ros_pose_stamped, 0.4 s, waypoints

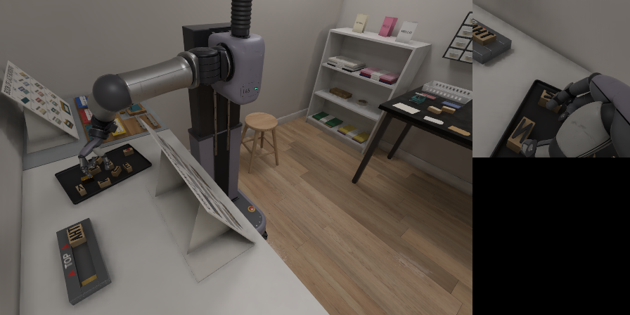R -40 -544 863, 47 3 -88, 5 -100 -1, 29, tips 13 11 104, 12 67 105, 5 37 63, -9 34 55. Base. Camera 705 -529 1416, -60 49 -63, 61 79 4
pose: {position: {x: -0.0401, y: -0.5445, z: 0.8631}, orientation: {x: -0.969, y: -0.025, z: -0.244, w: 0.010}}
gripper: {position: 0.0288}
thumb: {thumb_x: 0.0127, thumb_y: 0.0107, thumb_z: 0.1041}
index: {index_x: 0.0125, index_y: 0.0675, index_z: 0.1052}
middle: {middle_x: 0.0053, middle_y: 0.0367, middle_z: 0.0625}
ring: {ring_x: -0.0086, ring_y: 0.0338, ring_z: 0.0554}
base: {forward: 0.0000, left: 0.0000, turn_left: 0.000}

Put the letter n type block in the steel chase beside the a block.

pose: {position: {x: -0.0453, y: -0.5418, z: 0.8594}, orientation: {x: -0.970, y: -0.025, z: -0.242, w: 0.010}}
gripper: {position: 0.0291}
thumb: {thumb_x: 0.0121, thumb_y: 0.0107, thumb_z: 0.1042}
index: {index_x: 0.0126, index_y: 0.0667, index_z: 0.1052}
middle: {middle_x: 0.0053, middle_y: 0.0367, middle_z: 0.0627}
ring: {ring_x: -0.0084, ring_y: 0.0339, ring_z: 0.0539}
base: {forward: 0.0000, left: -0.0003, turn_left: 0.000}
